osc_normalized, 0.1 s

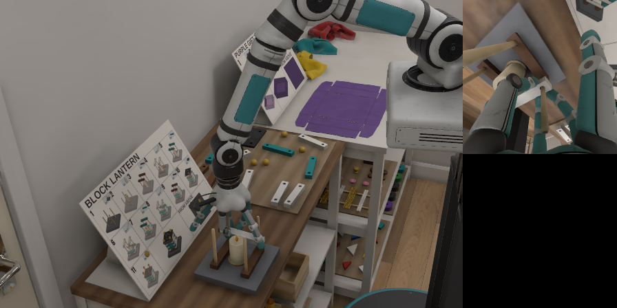R 535 236 80, 0 0 -100, -20 -98 0, 21, tips 0 -19 147, 97 -32 142, 11 15 147, -11 14 147, -94 -31 143. Base. Camera 230 1394 1074, 21 -82 -54, -98 -22 -5

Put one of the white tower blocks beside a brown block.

[0.000, 0.003, -0.043, 0.000, 0.000, 0.000, 0.74, 0.000, -0.019, 0.006, 0.000, 0.000, 0.000, 0.000, 0.013, 0.000, 0.000, 0.013, 0.001, 0.000, 0.000, 0.000, 0.000, 0.000, 0.000]
